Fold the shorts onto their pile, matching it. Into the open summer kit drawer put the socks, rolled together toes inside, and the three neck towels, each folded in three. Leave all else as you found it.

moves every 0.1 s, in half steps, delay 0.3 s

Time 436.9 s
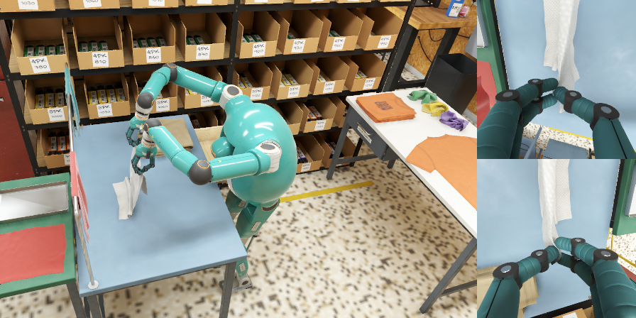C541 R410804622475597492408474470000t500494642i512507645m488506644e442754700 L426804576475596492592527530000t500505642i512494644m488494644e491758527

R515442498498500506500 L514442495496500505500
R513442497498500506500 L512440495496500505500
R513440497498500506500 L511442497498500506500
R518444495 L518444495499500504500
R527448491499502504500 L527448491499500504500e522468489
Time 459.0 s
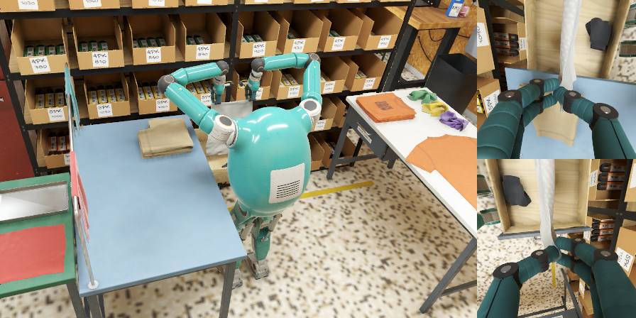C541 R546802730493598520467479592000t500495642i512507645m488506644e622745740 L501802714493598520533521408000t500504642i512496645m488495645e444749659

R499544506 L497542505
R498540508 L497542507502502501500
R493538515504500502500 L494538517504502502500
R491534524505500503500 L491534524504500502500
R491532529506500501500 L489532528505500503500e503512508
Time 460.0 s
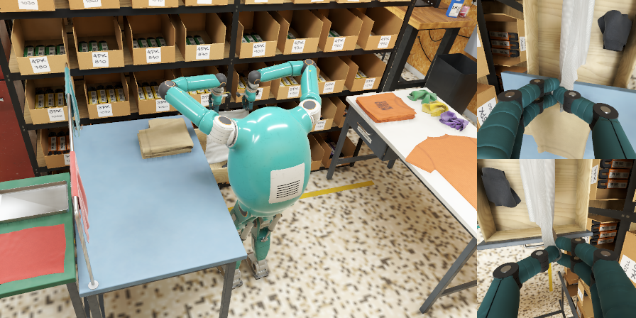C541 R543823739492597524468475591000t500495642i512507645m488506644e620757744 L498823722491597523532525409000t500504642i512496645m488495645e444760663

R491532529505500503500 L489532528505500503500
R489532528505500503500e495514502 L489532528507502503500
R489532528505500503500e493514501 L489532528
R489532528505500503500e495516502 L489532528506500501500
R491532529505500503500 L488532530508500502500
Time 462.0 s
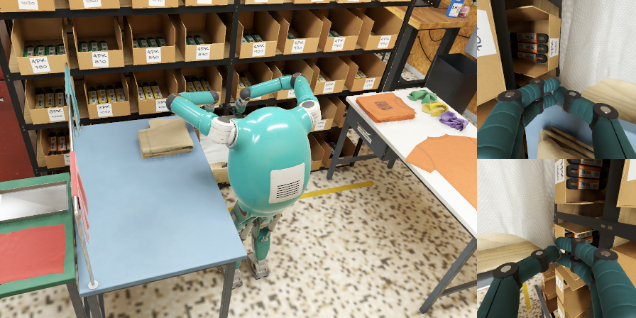C541 R532856770484588544470453583000t500495642i512507645m488506644e611778745 L486856754484588544529547417000t500505642i512496644m488495645e451782673

hold
hold
hold
hold
hold
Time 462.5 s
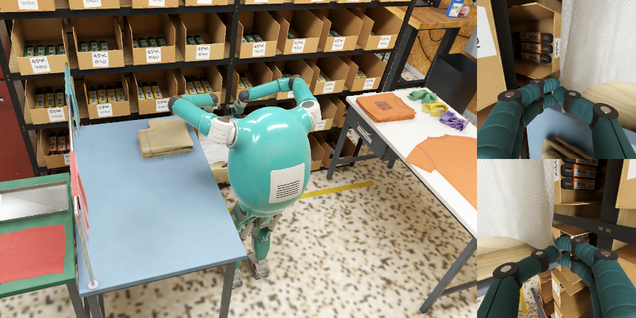C541 R530860775483587547471450582000t500495642i512507645m488506644e610781745 L485860758483587547529550418000t500505642i512496644m488495645e453785674

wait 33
R505480485496500498500 L505480485496500498500
R511460467493500497500 L512460470495500497500
R513448462493500497500 L515450463493500497500
R513452462493500497500 L514454460491500496500
R512454464491500496500 L512452464493500497500e487462490
R513452462491500496500e512462499 L512452464493498497500
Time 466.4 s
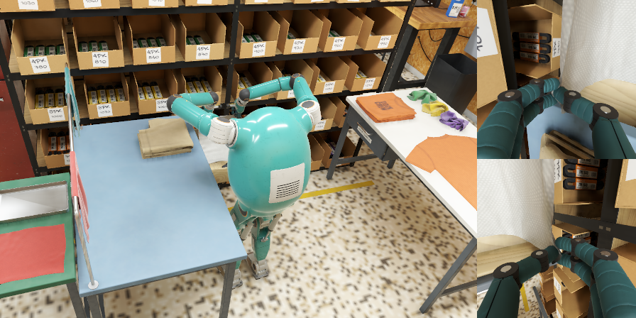C541 R532854770484588544470453583000t500495642i512507645m488506644e612776745 L486854754484588545529548417000t500505642i512496644m488495645e450780672

R515452463491500496500e512462499 L513454462491498496500
R513450462493500497500e512464497 L515452463491500496500
R513454462493500497500e510470498 L513454462490500498500
R512452464493500497500 L512450464492500498500
R513454462491500496500 L515456463491500496500
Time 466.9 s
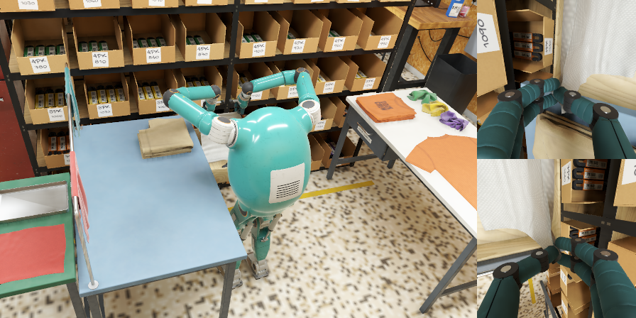C541 R536841760487592538469460586000t500495642i512507645m488506644e615767745 L490841743487592538531540414000t500505642i512496644m488495645e447771668

R513452462491500496500 L515454463493500497500
R516454461493500497500 L514454460493500497500
R516456461493500497500 L514454460492500498500
R514456460493500497500 L516454461492500498500
R514456460495500497500 L514456460493500497500
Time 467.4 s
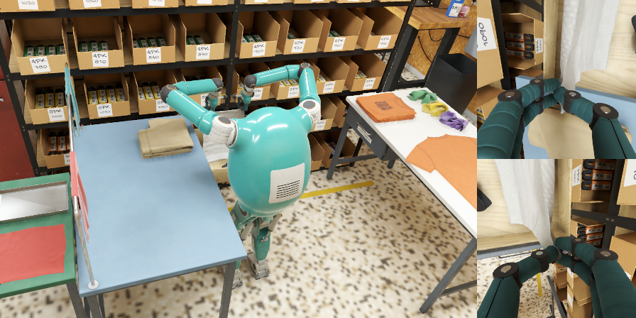C541 R539829749489594531468467589000t500495642i512507645m488506644e618759744 L494829733489594532532533411000t500505642i512496644m488495645e445763665

R514456460494500499500 L514456460495500497500
R514456460493500497500e506470492 L515456458495500497500
R514454460493500497500e505466489 L516454461493498497500
R516454461493502497500 L516456461492498498500
R516456461493502497500 L516456461492500498500
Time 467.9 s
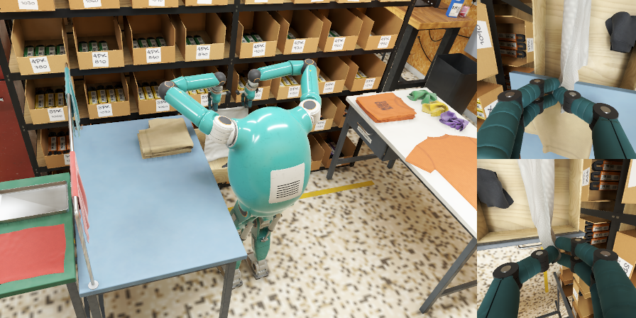C541 R543817738491596525467473590000t500495642i512507645m488506644e621752742 L498817722491596526532528409000t500504642i512496645m488495645e443756661

R513460462495500497500 L513460462493500497500
R508474477496500498500 L508474477
L502492492
R500500500 L500500500
hold
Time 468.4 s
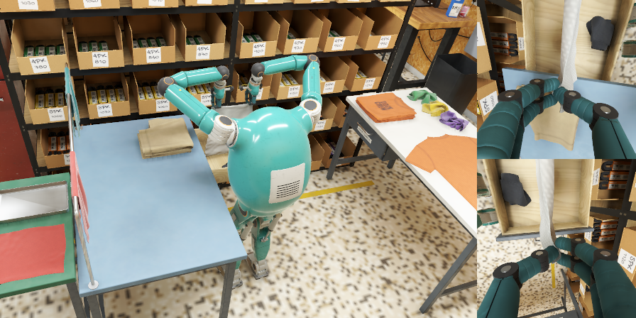C541 R547805727493598520467478592000t500495642i512507645m488506644e622746740 L502805711493598521533522408000t500504642i512496645m488495645e443750658

hold
hold
hold
hold
hold
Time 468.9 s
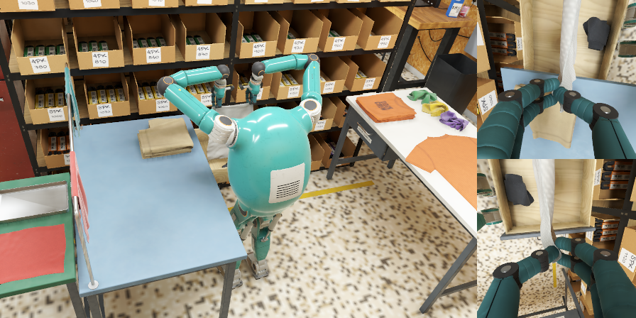C541 R547805727493598520467479592000t500495642i512507645m488506644e622746740 L502805711493598520533521408000t500504642i512496645m488495645e443750658

hold
hold
hold
hold
hold
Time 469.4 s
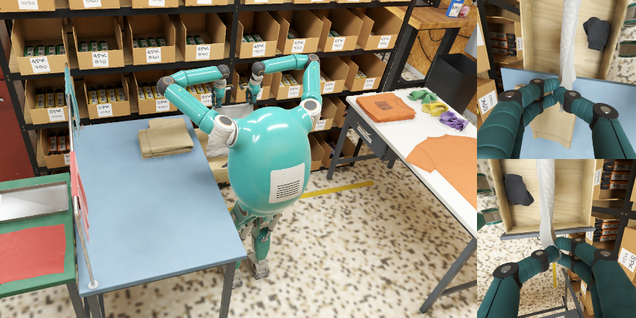C541 R547805727493598520467479592000t500495642i512507645m488506644e622746740 L502805711493598520533521408000t500504642i512496645m488495645e443750658

hold
hold
hold
hold
hold
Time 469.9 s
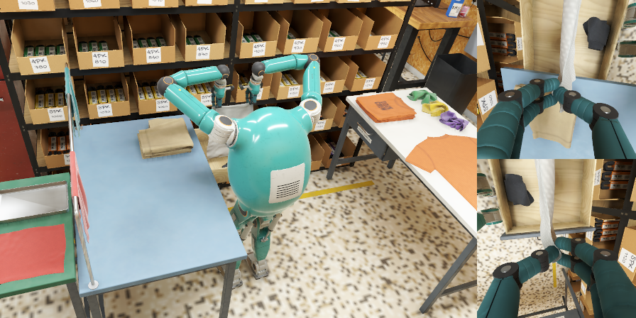C541 R547805727493598520467479592000t500495642i512507645m488506644e622746740 L502805711493598520533521408000t500504642i512496645m488495645e443750658

hold
hold
hold
hold
hold
hold
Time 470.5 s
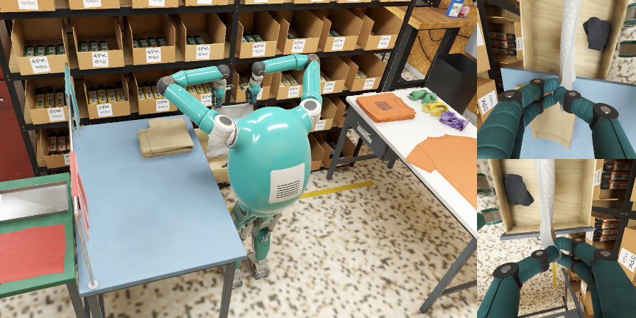C541 R547805727493598520467479592000t500495642i512507645m488506644e622746740 L502805711493598520533521408000t500504642i512496645m488495645e443750658

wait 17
R503506493 L503504493
R507510485 L505508485
R507510479 L507510481
R507510479 L507510481497500501500
R507510481 L507510481
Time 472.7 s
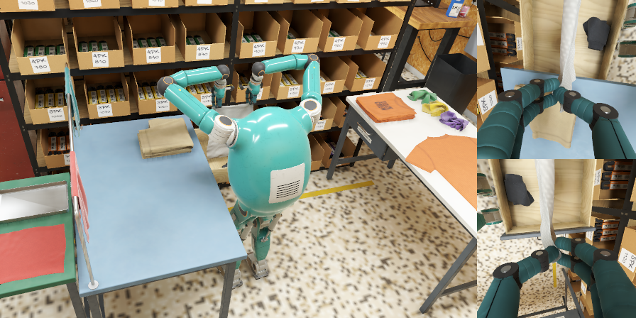C541 R548806726493598520467479592000t500495642i512507645m488506644e622746740 L502805710493598520533521408000t500504642i512496645m488495645e443750657

R508510484 L508510482e499494497
R505506489 L505506489
hold
hold
L500500500
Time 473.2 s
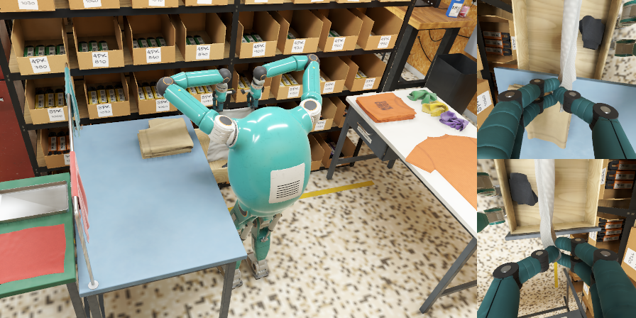C541 R549808721493598520467479592000t500495642i512507645m488506644e621746740 L504808705493598519533520408000t500504642i512496645m488495645e443750657

hold
hold
hold
hold
R495508511 L495508511502502501500
